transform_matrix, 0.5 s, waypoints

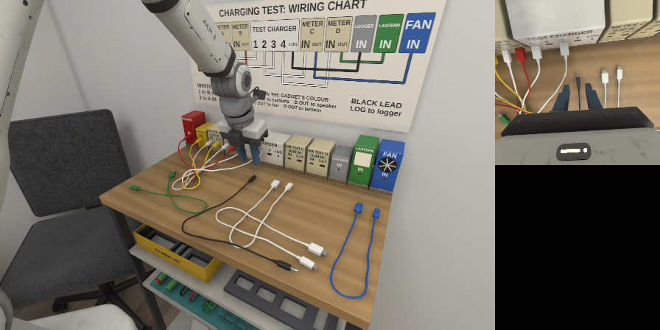R 481 -377 72, 19 -18 -97, -70 -72 0, 30. Base. Camera -108 -260 398, 85 -16 -50, -21 -98 -5
matrix: 0.693 -0.696 0.189 0.481 -0.673 -0.718 -0.178 -0.377 0.259 -0.004 -0.966 0.072; gripper: 0.030
base: 0.000 0.000 0.000

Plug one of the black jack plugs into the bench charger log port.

matrix: 0.684 -0.706 0.183 0.479 -0.683 -0.709 -0.178 -0.376 0.256 -0.003 -0.967 0.013; gripper: 0.031
